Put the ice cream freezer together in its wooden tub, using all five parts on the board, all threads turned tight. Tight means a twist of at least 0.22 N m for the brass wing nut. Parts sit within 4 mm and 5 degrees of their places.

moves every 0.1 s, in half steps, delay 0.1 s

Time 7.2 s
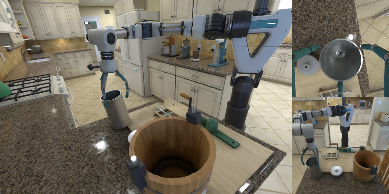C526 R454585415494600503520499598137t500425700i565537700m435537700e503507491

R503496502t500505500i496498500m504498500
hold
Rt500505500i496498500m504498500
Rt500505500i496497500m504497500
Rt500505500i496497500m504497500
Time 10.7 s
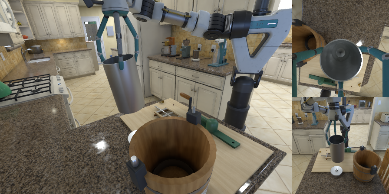C526 R481530368497600494477506597103t500444699i552531699m451530699e503482458

R568448392496478499500
R569454390494478501500
R570458388494478501500e535470406
R572464389494478501500
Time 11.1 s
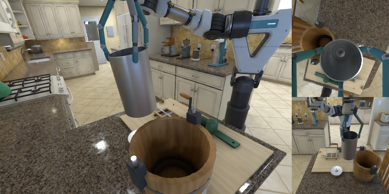C526 R492522349499600491464508593103t500444699i552531699m451530700e507476442

R571472391494478501500
R569482394494478501500
R566494402494478501500
R558508418494480501500
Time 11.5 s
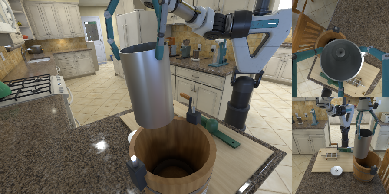C526 R503519330500599488452510587103t500444699i552531699m451530700e514472426

R548524441494480501500
R533536464496484499500
R520540484497490501500
R512532496
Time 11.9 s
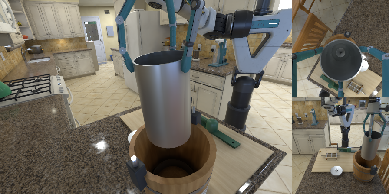C526 R511523320501599486443512581103t500444699i552531699m451530700e518473417

R508516503497498501500
hold
R505496503
hold
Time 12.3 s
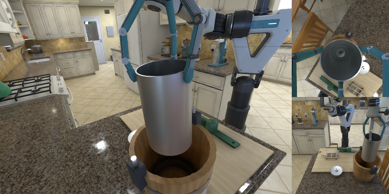C526 R511527319501599485442513581103t500444699i552531699m451530699e517476417

hold
R506514502503500499500
R509536504
R513566506504500501500
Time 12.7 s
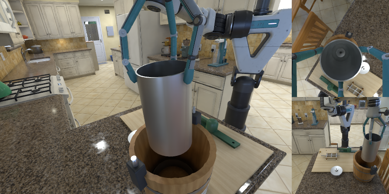C526 R511528319501599485442513581103t500444699i552531699m451530699e517476417

R513584506504500501500e485534505
R513594509e483538508
R513598509503500499500e484540506
R515596510i463475494m536477493e484540506
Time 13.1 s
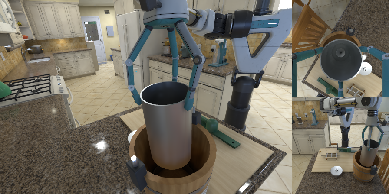C526 R513543320501599488442510581103t500444699i552531699m451530700e515481418

R514592507
R513584506
R513578506
R510568507
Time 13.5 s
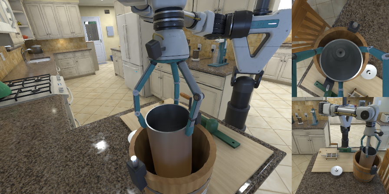C526 R515559321501599488442510581103t500443699i552531699m451529699e512487419

R510562507
R510554507
R510548507
R508540505
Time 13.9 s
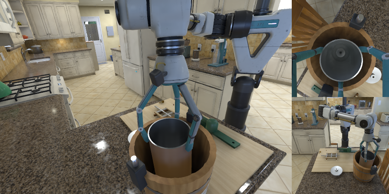C526 R516571322501599488442510581103t500443699i552531699m451529699e511492420

R507534504
R508524503
R508518503
R506510502
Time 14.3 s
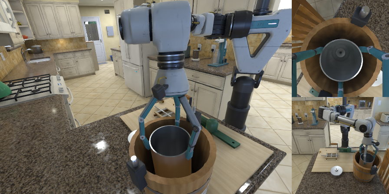C526 R516577322501599488442510581103t500443699i552531699m451529699e510495420

hold
hold
hold
Rt501522499i471481497m527483497
R502494501t500507500i490493500m509494500
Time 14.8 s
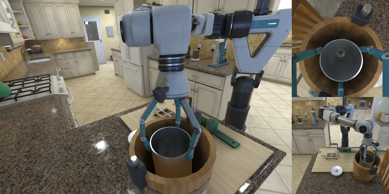C526 R517578322501599488442510581103t500443699i552531699m451529699e510496420

R502478501t500499500i501500500m499500500
R498454499t500499500i501501500m499501500
R497422498t500499500i501501500m499501500
R497404505498500499500t500498500i501500500m498501500
R492422542491498492500t500494500i504502500m495503500e477480561
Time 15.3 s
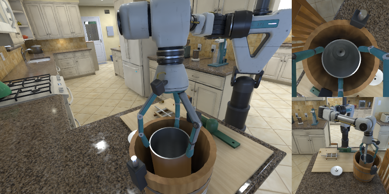C526 R516572322501599488442510581108t500441699i554532699m449530700e510494420

R486456587484496485500t500492500i506503500m494503500e452504621
R483494625480494480500i503501500m495502500e441528664
R486514642478494479500
R489528641480496480500i499499500
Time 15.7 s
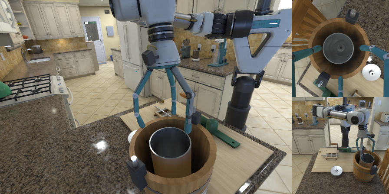C526 R514563332508598481442520579121t500433699i559534699m443533700e504492436

R493534636480496482500
R495540635480496482500t500500501
R495540635482494484500
R495542635482496484500
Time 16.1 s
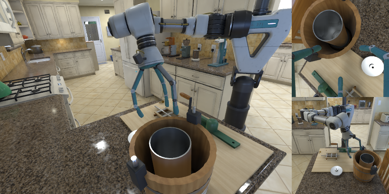C526 R512568355519593470443535574121t500433699i558534699m443533700e499501466

R494542634482496484500
R494544634483496482500
R494546634483494482500
R494546634482494484500e563530634
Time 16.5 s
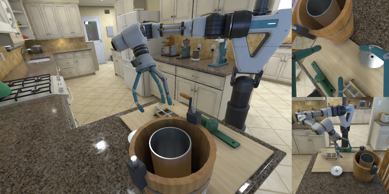C526 R511576377528587460445549568121t500433700i558534699m443533700e504509494

R493548632482496484500e568532623
R493548632482496484500e572530614
R494550630482496484500e571526599
R493552632482496484500e570528586
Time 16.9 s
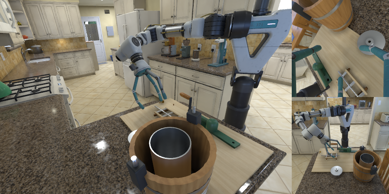C526 R510583399538580453448560561121t500433700i558534699m443533700e515514516

R496552631482496484500e568528575
R496552631482496484500e562530562
R496552631483496482500e555528550
R495554628482496484500e547532538
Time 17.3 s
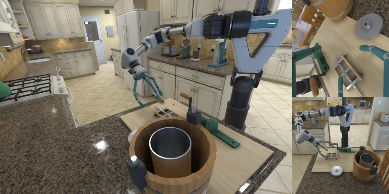C526 R508592420546570446454571553121t500433700i558534699m443533700e527519530

R495556625482496484500e537534527
R496554617484496485500e528536516
R498550606484496485500e516534505
R499544590485496486500
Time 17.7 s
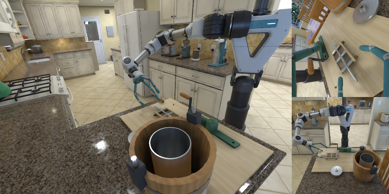C526 R507601441554559440461581544121t500433700i558534699m443533700e535524537

R499540575487496487500
R501534558489498491500
R503528540491498492500
R503516521
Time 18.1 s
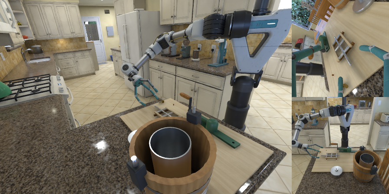C526 R507607455559549436467587536121t500433700i558534699m443533700e536529537

hold
hold
R504498498500500500500
hold
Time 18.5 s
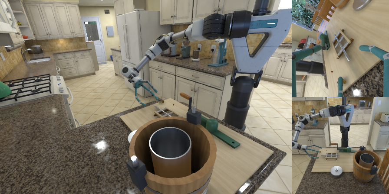C526 R507610458561546435468589533121t500433700i558534699m443533700e536530536

hold
R506502494t500504500i495497500m504497500
R508508491t500510500i490494500m509494500e492518490
R509514489t500511500i489494500m510494500e504538491
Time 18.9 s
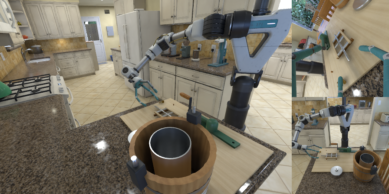C526 R507610458561546435469589533115t500436700i555532699m445532700e536530536

R509516489t500511500i489494500m510494500e511556490
R511518490t500511500i490494500m510494500e515558491
R512518489t500511500i490494500m510494500e517558489
R512516489t500512500i490494500m510494500e510548488
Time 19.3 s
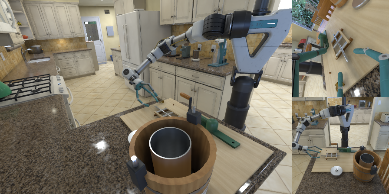C526 R508613457561546435469589533087t500449700i542525699m457525700e539537536

R510516488500500500500t500512500i490494500m511494500e510546485
R511518490t500512500i490494500m511494500e507542486
R511518490t500513500i490494500m511494500e508542484
R509518489t500513500i490494500m511494500e505538484
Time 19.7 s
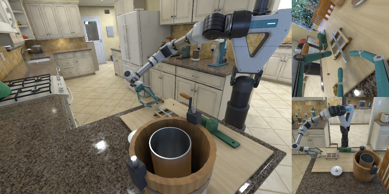C526 R510616455561545435469589533051t500468700i528516699m472516700e542544535

R509516489t500512500i490494500m510494500e506538483
R509518489t500507498i492495498m509495498e504536483
R510518492t500502500i499499500m501499500e504534483
R508516491t500503499i497499499m503498499e504532483
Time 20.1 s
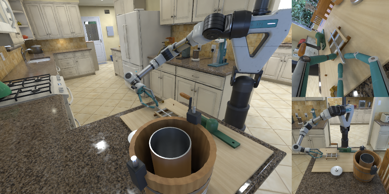C526 R511620453561545435469589533023t500482699i516509698m485509699e544550533

R507516493500500500500t500512497i487493496m513492496e504528483
R507510493t500500501i500500501m500500501
Rt500495502i504502502
Ri506504503m493505503
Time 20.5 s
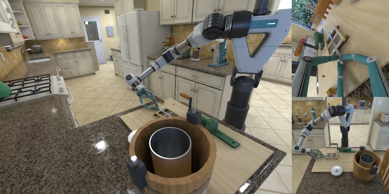C526 R512623452561545435469589533015t500485699i512507698m488506699e546555532

Ri502501501m498502500
hold
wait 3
R499498497
hold
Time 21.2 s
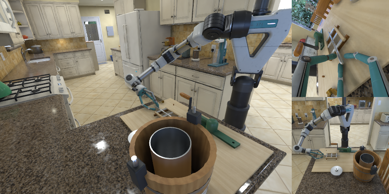C526 R512623452561545435469589533024t500482700i516509700m484509699e546555532

hold
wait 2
Rt500506499i495497499m504498500
hold
Rt500505500i495497500m504498500
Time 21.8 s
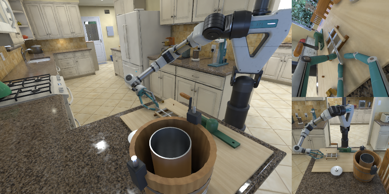C526 R512623452561545435469589533021t500483700i515508700m485509699e546555531

Rt500504500i496498500m504497500
Rt500499500i496498500m504497500
Ri496498500m504498500
Ri496498500m501500500
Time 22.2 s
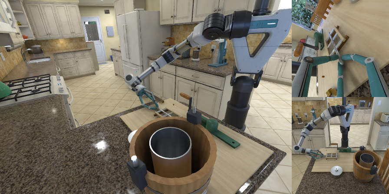C526 R512623452561545435469589533010t500487700i509505700m491505700e546555531

Rt500505499i495498498m505497498
Rt500510497i490494495m511494495
Rt500514496i485492493m516491493
R504490498502502501500t500512496
R505476496503504502500
R509458494505506503500i486491493m515490493
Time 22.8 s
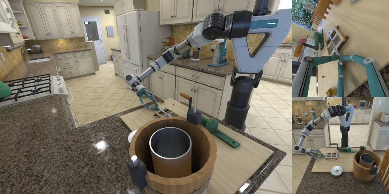C526 R512622452561545435469589533006t500489699i507504699m492505699e546555532

R511438490506508506500
R514420485509512508500e528466537
R518404480512514510500e536460543
R526392471519516515500e535448545
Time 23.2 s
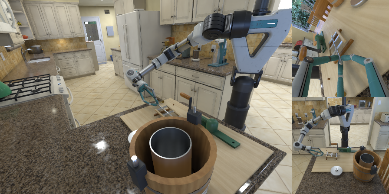C526 R513614451556549434468587538006t500489699i506504699m492505699e550550537

R532386461526516519500e528434545
R537388450532514524500e512424536
R541394441537512524500e491420525
R545402431540508526500i486493494m515492494e464420508
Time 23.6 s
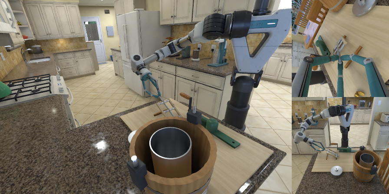C526 R517597446544564437463577552005t500489699i506503698m493504699e556540545

R550410423540504526500e439420491
R552416417540502526500e414426470
R555422412539502525500e392430446
R549418410532498524500e381442427
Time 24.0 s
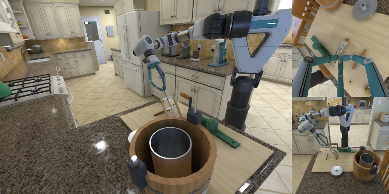C526 R524583435530583454454555569005t500489699i506504698m493505699e548526545

R537406410519494519500e387458417
R522394412507490514500e398468412
R509388410502488511500t500511496m513491495e404472406
R503388407501488510500e405468393
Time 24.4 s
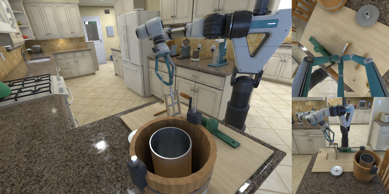C526 R529571423521592466447539575005t500489699i506504698m494505698e528517532

R498390401501488510500e409464383
R495394399500488512500
R493394397500488512500
R490396398501490513500
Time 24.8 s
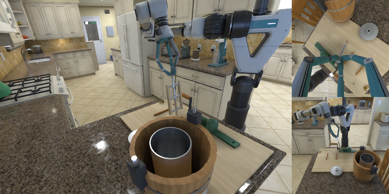C526 R529551405517594469439535571005t500489699i506504698m494505699e512511511

R490396395502490511500
R488400394502488511500
R488402394500488512500
R486404393500488512500i487493495m512490495e484442375
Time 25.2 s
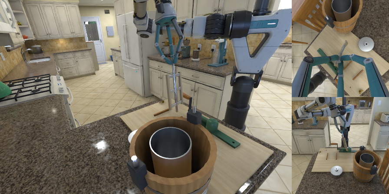C526 R526534388513595471432529567005t500489699i506504698m494505699e502502487

R486406393500488512500
R484410389501488513500
R483414386501488513500
R481420383501490513500
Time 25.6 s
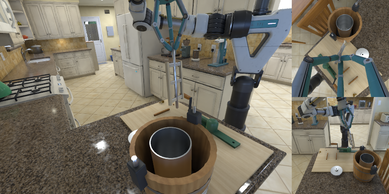C526 R523519369509596473426525562005t500489699i506504699m493505699e500492464

R481426383502488511500
R481436383501488513500e537442385
R482450385501488513500
R482470393501490513500
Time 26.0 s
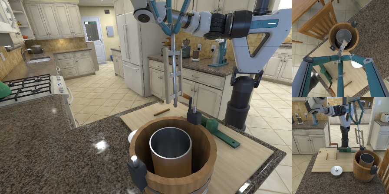C526 R519507349505597475420519557005t500489699i506504699m493505699e505482442

R482492403501490510500
R484518418501490510500
R488540437501492510500
R493550460500492507500
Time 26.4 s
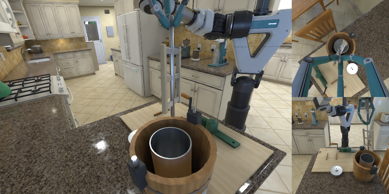C526 R515504332501597477416513552005t500489699i506504699m493505699e512477427

R498552477500494507500
R502546489499494504500
R504540498499496504500
R504528501
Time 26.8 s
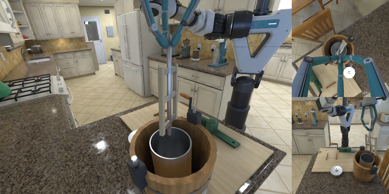C526 R514513326498597478413509549005t500489699i506504699m493505699e513480423

R504516501
hold
hold
Rt500512496i488493495m513490494
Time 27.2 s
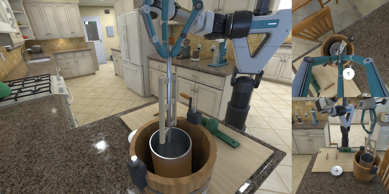C526 R514518325497597477413508548005t500489699i506504699m493505699e512482424

hold
hold
hold
R505496503
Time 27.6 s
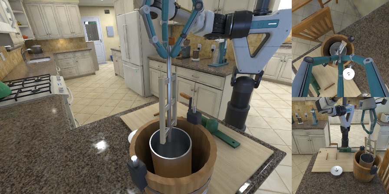C526 R514518325497597477413509548005t500489699i506504699m493505699e512482424

R507496504
R506496506502500501500
hold
hold
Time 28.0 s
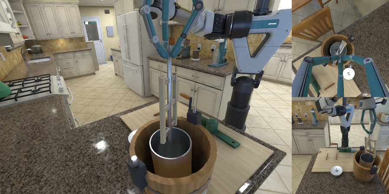C526 R514518326497597477413508548005t500489699i506504699m493505699e511482424

R504496501
hold
R504498501
R503512502
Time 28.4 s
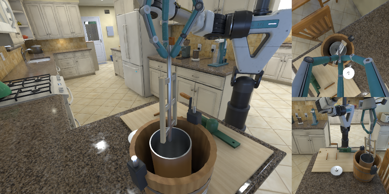C526 R514518326497598478413508548005t500489699i506504699m493505699e512481424

R502528501499500502500
R501542503
R499548502500498500500
R500538500508498495500
